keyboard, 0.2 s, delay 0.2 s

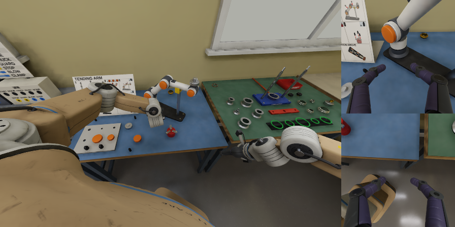R 289 548 246, -6 91 40, 99 1 12, 55, tips 0 -36 146, 0 36 147. L -117 549 550, -19 52 84, 98 2 21, 56, tips 0 36 146, 0 -36 146. Base. Head 28 47. Camera 663, 0 73 68, 100 0 0

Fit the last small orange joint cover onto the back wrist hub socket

L> x1 B 4 -3 2.3
